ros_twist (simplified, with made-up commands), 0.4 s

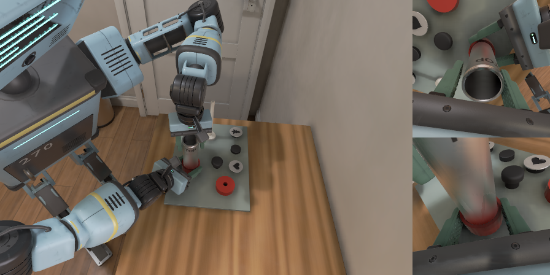R 412 255 30, -3 90 -43, 100 3 0, 58. L 411 259 127, 1 0 -100, -65 -76 -1, 56. Base. Camera 727 -85 733, -38 51 -77, 77 64 4

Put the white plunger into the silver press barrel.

right_twist: {linear: {x: 0.000, y: 0.000, z: 0.000}, angular: {x: 0.00, y: 0.00, z: 0.00}}
right_gripper: {position: 0.045}
left_twist: {linear: {x: 0.000, y: 0.000, z: 0.020}, angular: {x: 0.00, y: 0.00, z: 0.11}}
left_gripper: {position: 0.063}
cmd_vel: {linear: {x: 0.000, y: 0.000}, angular: {z: 0.000}}
